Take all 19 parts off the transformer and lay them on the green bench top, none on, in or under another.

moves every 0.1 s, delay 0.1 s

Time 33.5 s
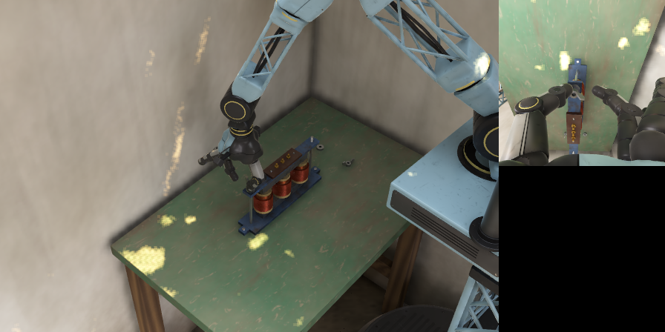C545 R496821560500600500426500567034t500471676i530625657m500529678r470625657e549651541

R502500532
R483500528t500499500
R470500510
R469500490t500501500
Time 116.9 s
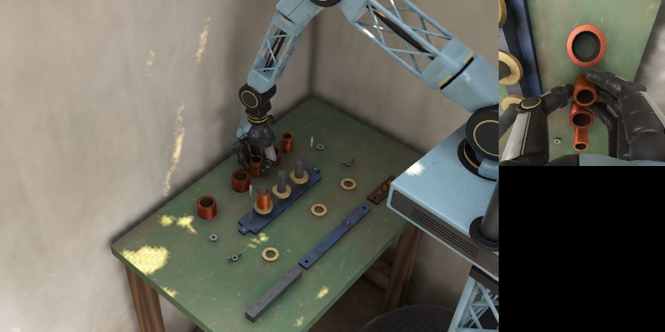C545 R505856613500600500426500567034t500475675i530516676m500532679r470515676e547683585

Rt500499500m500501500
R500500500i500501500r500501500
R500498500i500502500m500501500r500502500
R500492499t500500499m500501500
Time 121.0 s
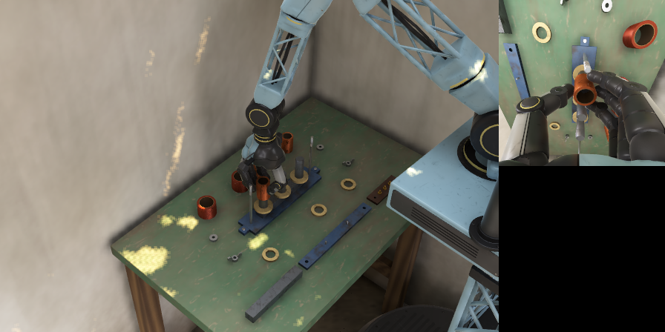C545 R509832569499600500426499567034t500475675i530517676m500533679r470517676e547658553

R496448500
R488469503
R474501510
R463528517
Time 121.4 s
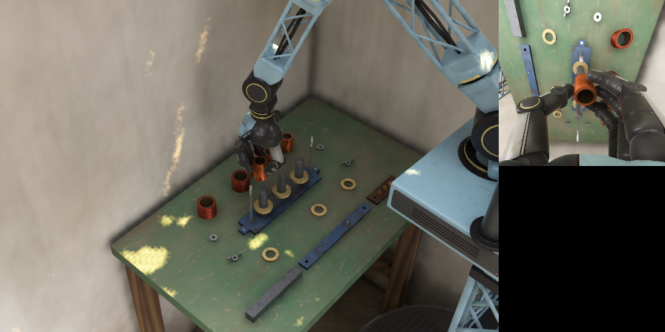C545 R506816569499600500426499567034t500475675i530516676m500533679r470516676e558645548

R460537521t500512497i500499500m500481496r500499500
R463537522
R467536523
R469541522t500513496i500499500m500479494r500498500
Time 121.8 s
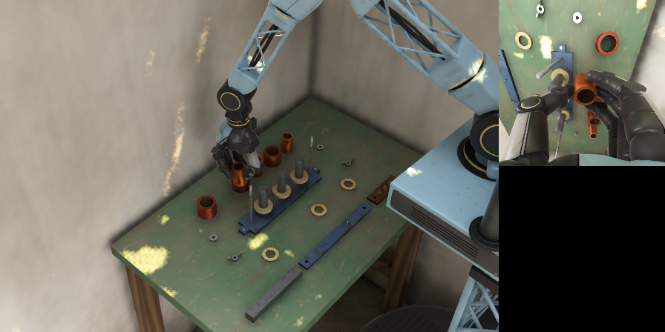C545 R490830578501600500426501567034t500476675i530516676m500533680r470516676e546660554

R473545519
R481546514
R489543509
R495534505
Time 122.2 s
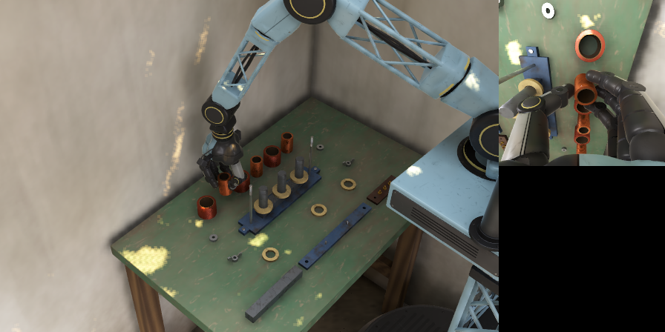C545 R480851585501600500426501567034t500476675i530515676m500533680r470514676e534682561

R499521502
R500510500
hold
hold
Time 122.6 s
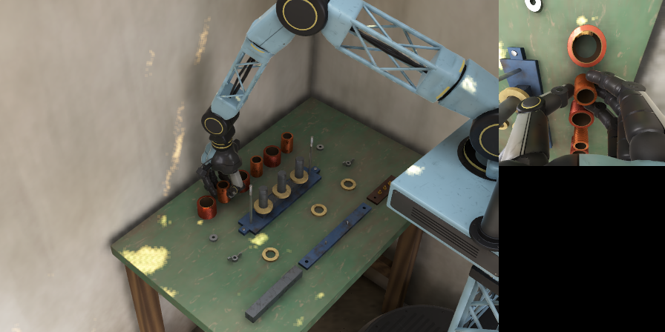C545 R480856586500600500426500567034t500476675i530515676m500533680r470514676e532687562

hold
Rt500507498m500489498
Rt500501500m500500501
Rt500499500i500501500m500501500r500501500
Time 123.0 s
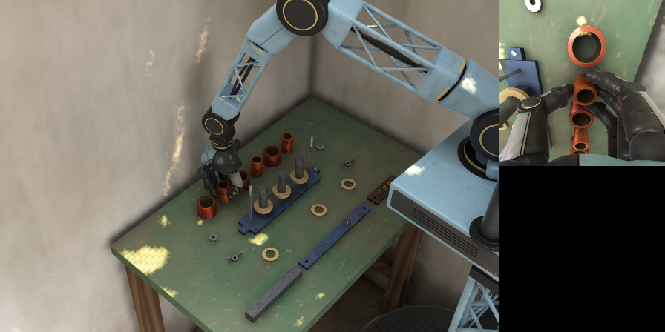C545 R480856586500600500426500567034t500475675i530515676m500533680r470514676e532687562

R501500500
R501497500t500499499i500502500m500500499r500502500
R500492500i500502500m500501499r500502500
R501478500t500495499i500506500m500504499r500506500
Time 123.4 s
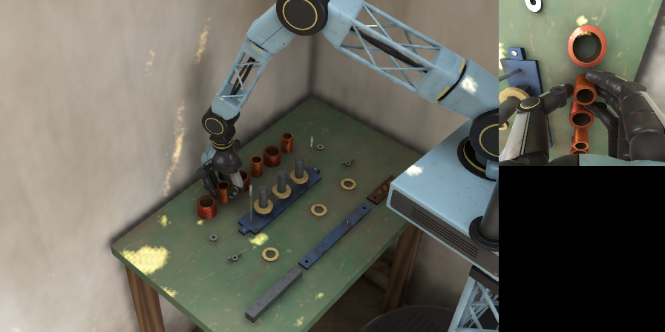C545 R480855586500600500426500567039t500473675i530517676m500535680r470516676e532686562

R503464500500500499500t500490500i500514501m500506499r500515501
R513455498501500499500t500488501i500517502m500507499r500518502
R525455495502500498500t500487501i500517502m500508499r500518502
R537463495502500498500t500488500i500515501m500509499r500516501
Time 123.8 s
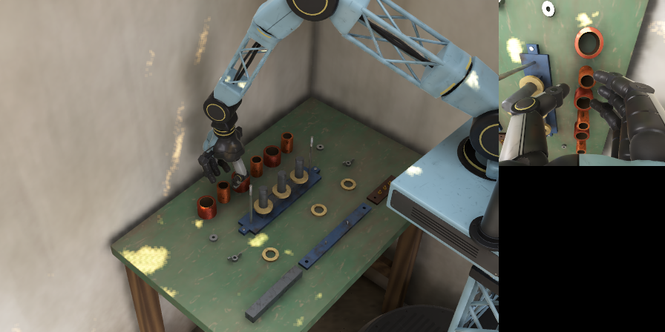C545 R483842585500600501426499567054t500464675i530531677m500541679r470530677e536676560

R546472497502500497500t500488500i500514500m500510499r500514500
R554483501502500497500t500492500i500510500m500506500
R555490504502500497500m500502500r500505500
R556498509502500497500m500499500
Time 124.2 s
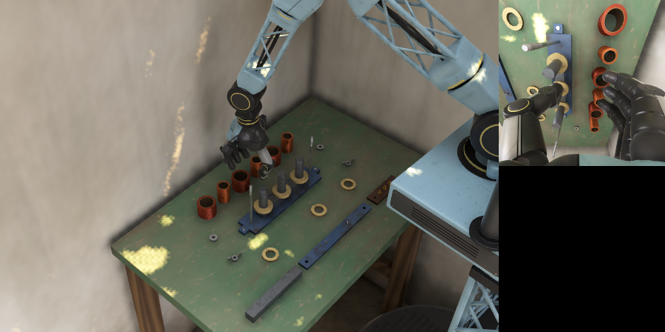C545 R505831585503600505426499567076t500452676i530546678m500551678r470546678e547658555

R555504515502500497500m500498500
R552512520502500497500m500497500
R548519523502500497500m500497500
R540529523502500497500
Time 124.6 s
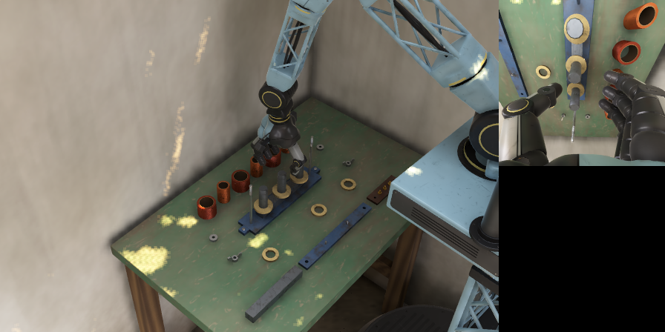C545 R527835592506600508426500567074t500451676i530547678m500549678r470546678e550658560

R532537521502500498500
R521541515502500498500
R511539509
R503529503501500499500
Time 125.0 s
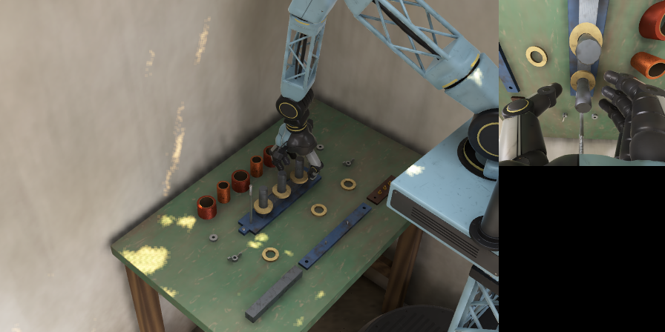C545 R536851599509599510426500567073t500451676i530547678m500548678r470546678e544670568

R501518501
R500507500
hold
hold
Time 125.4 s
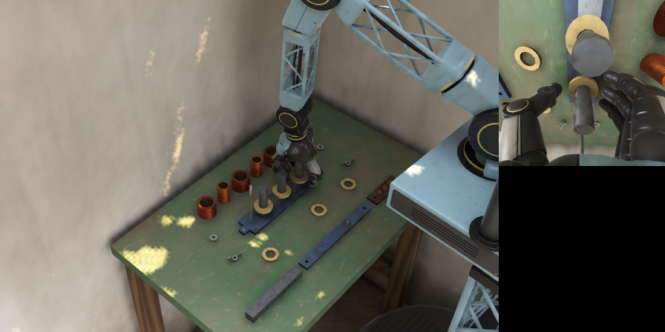C545 R536855599509599510426500567073t500451676i530547678m500548678r470546678e541675568

hold
R500500500t500503500i500497500m500497500r500497500
Rt500507500i500493500m500493500r500493500
Rt500510500i500490500m500490500r500490500
Rt500512500i500488500m500489500r500489500
Rt500512500i500488500m500488500r500488500
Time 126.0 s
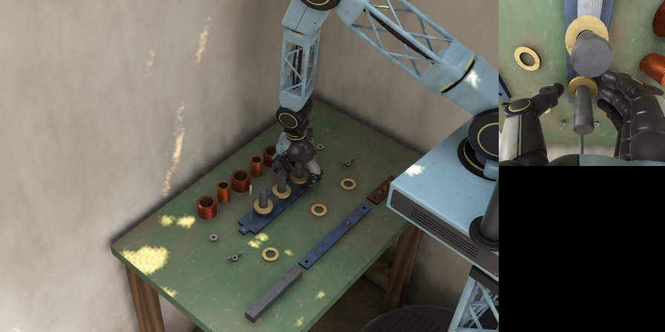C545 R536856599509599510426500567062t500456676i530541678m500542678r470541678e541675568

Rt500501500i500501500m500499500r500501500
Rt500501499i500503500m500499499r500502500
Rt500504499i500502500m500497499r500502500
Rt500508498i500498499m500495499r500498499
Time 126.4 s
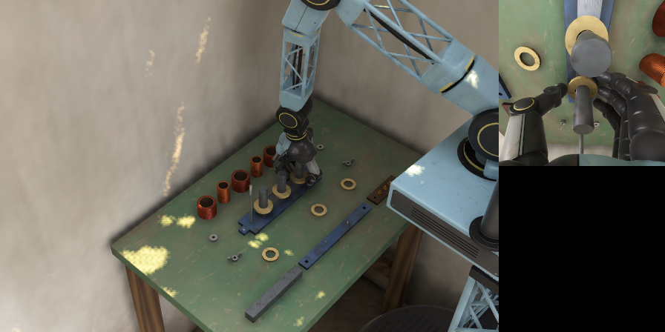C545 R536855599509599510426500567054t500462676i530536678m500539678r470536678e541675568

Rt500507498
R500499500t500509498i500495499m500491499r500495499
R500496500r500496500
R500487500t500507499
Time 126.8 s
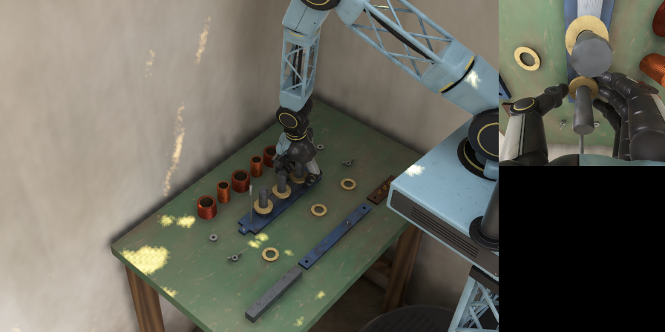C545 R536855599509599510426500567052t500465675i530534677m500540678r470533677e541675568

R500473500i500498500m500489498r500498500
R500460500t500507499i500498500m500488498
R500451500
R501446499
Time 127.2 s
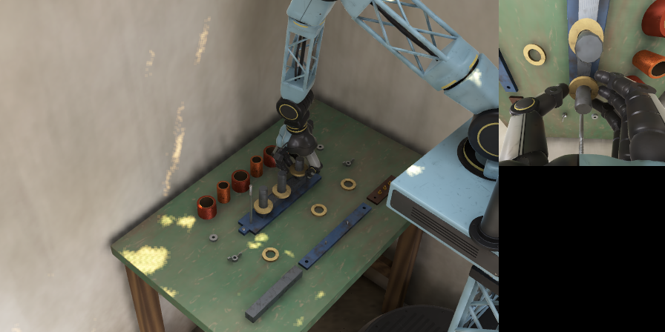C545 R536846599509599510426500567051t500465675i530530677m500540678r470530677e546666565

R504445498499500500500
R512451492498500501500
R524461483498500501500
R536478477498500501500
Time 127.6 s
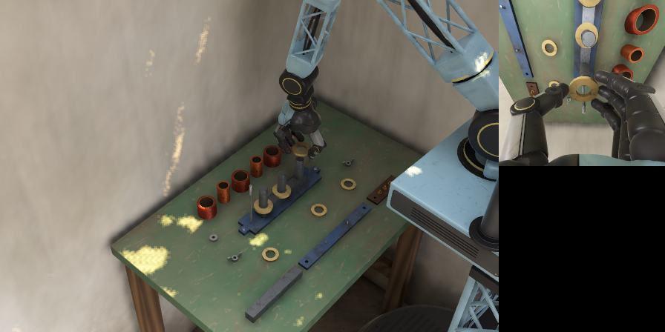C545 R538824598508599510426499567051t500465675i530529677m500539678r470530677e559648560

R542497474497500502500
R541518479
R534534486497500501500
R525546491497500501500
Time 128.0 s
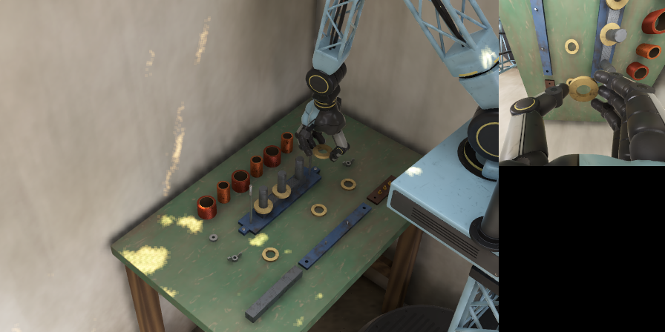C545 R553821588505600507426499567051t500465675i530529677m500539678r470530677e568641560

R517551495497501502500
R512553498497501503500
R507554499497500503500
R505551500
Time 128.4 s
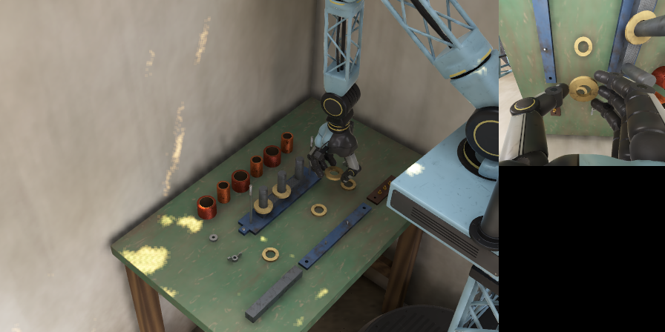C545 R561842585503600503426500567051t500465675i530529677m500539678r470530677e560657576

R502546501498500502500
R501534500
R501522500
R500511500
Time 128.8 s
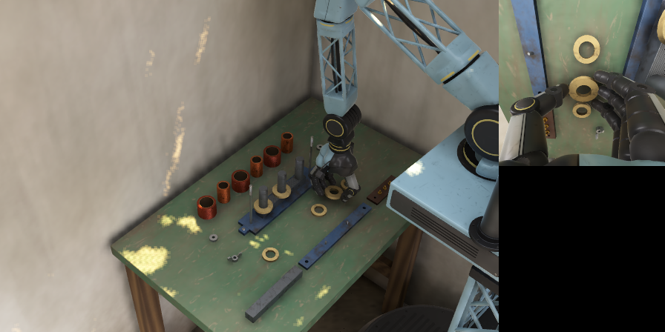C545 R562861585501600500426501567051t500465675i530529677m500539678r470530677e554676589

hold
hold
hold
hold
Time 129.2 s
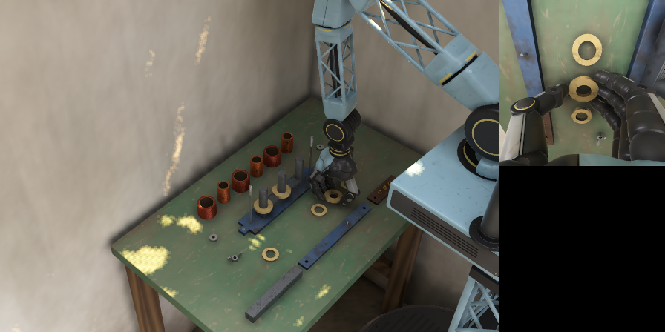C545 R562863586500600500426500567051t500465675i530529677m500539678r470530677e553679590

Rt500504499m500494499r500499500
R500501500t500501500m500499500r500501500
Rt500499500i500501500m500501500
hold
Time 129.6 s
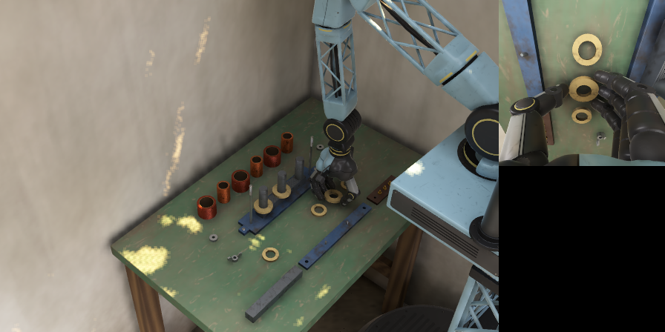C545 R562864585500600500426500567052t500465676i530529677m500541678r470530677e553679590

R500498500t500499500i500502500m500501500r500502500
R500492500t500498500i500502500m500501500r500502500
R499478499t500494500i500506500m500505500r500506500
R496463497t500490500i500512501m500508500r500511501
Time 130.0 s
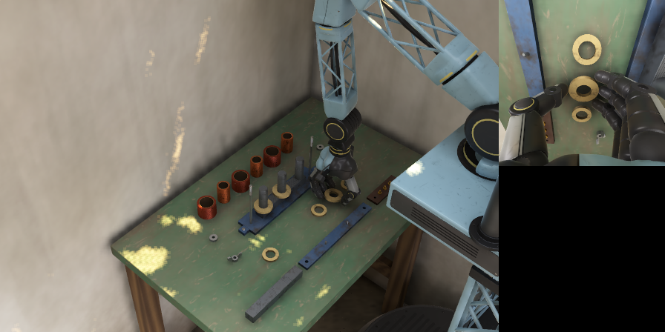C545 R562862585500600500426500567056t500463676i530531677m500542679r470532677e553678590

R489451494t500489500i500514501m500510500r500514501
R481448491i500511501m500506500
R469452489500500500500m500502499
R460460489i500503500m500499499
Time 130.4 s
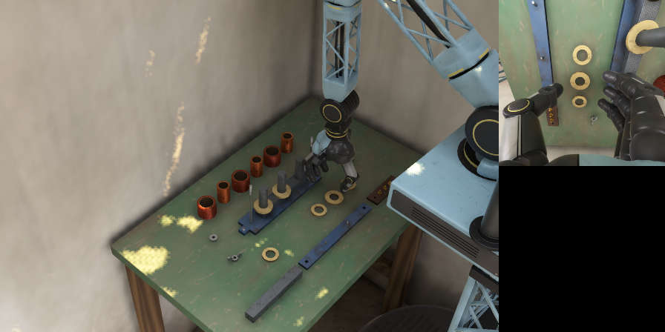C545 R557842583500600500426500567075t500453676i530545678m500551679r470545678e560660580

R451471491m500498500
R446481495m500497500r500501500
R443494503
R446508510e482517500
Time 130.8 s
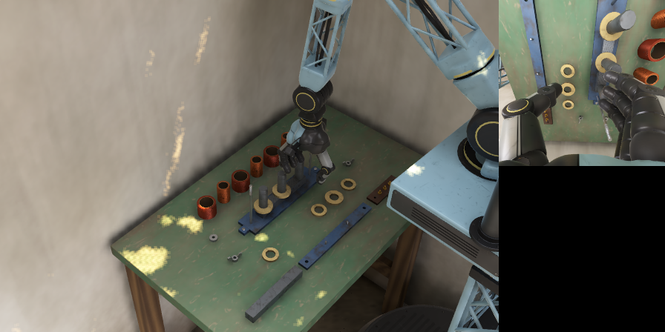C545 R534831580500600500426500567073t500451676i530547678m500548678r470546678e559650565

R461528512e476532512
R479544510e473541517
R493550504e473543515
R498545501
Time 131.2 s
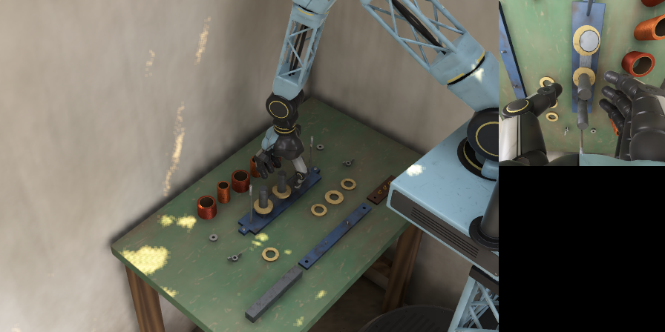C545 R523844584501600500426501567073t500451676i530547678m500548678r470547678e551661568

R501532500
R501519500
R501508500
hold
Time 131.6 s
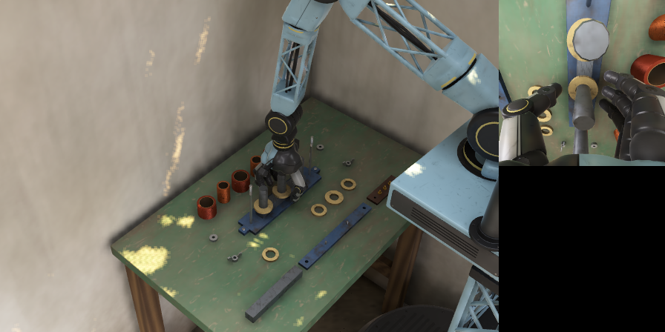C545 R523855584500600500426500567073t500451676i530547678m500547678r470547678e544673572

hold
hold
Rt500502500i500498500m500498500r500498500
Rt500505500i500495500m500495500r500495500
Rt500509500i500491500m500492500r500491500
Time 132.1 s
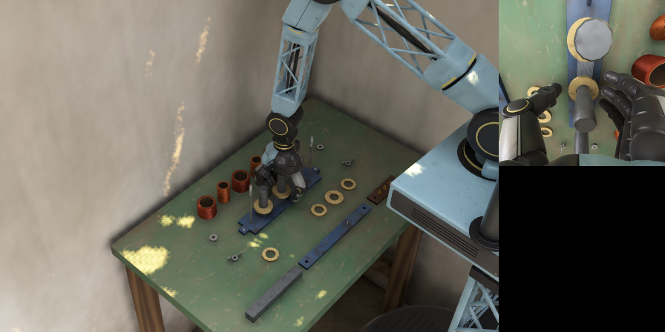C545 R523856584500600500426500567070t500453676i530545678m500546678r470545678e544674572

Rt500511500i500489500m500489500r500489500
Rt500512500i500488500m500488500r500488500
Rt500512500i500488500m500498500r500488500
Rt500500499i500501500r500501500
